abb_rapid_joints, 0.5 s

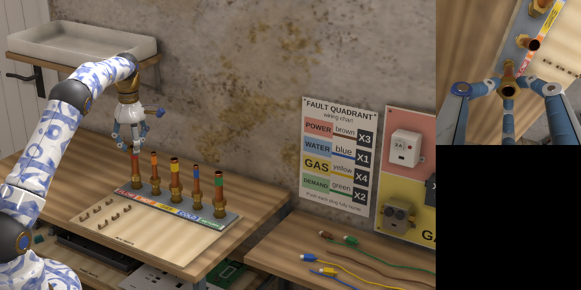R joints -7 47 16 56 -12 78 -154, 635 150 150, 1 0 -100, -100 10 -1, 28, tips 0 -22 145, 20 11 146, -19 11 146. Torso joints 524. Base. Camera -629 -1033 994, 74 51 -44, 56 -83 -2
MoveAbsJ [-7.2,46.8,15.9,55.9,-12.0,78.1,-153.9], vmax, fine, tool0;
g_MoveTo 28.0;
Set_thumb [0.0,-21.7,145.5];
Set_index [19.6,11.2,146.1];
Set_middle [-18.8,11.1,146.3];
Set_torso [524.0];
Set_base [0.0,0.0,0.0];

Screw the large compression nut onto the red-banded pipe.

MoveAbsJ [-6.7,49.2,15.7,62.7,-12.9,68.8,-152.8], vmax, fine, tool0;
g_MoveTo 13.4;
Set_thumb [0.0,-2.7,135.9];
Set_index [-6.2,-3.1,130.2];
Set_middle [6.9,-2.8,130.4];
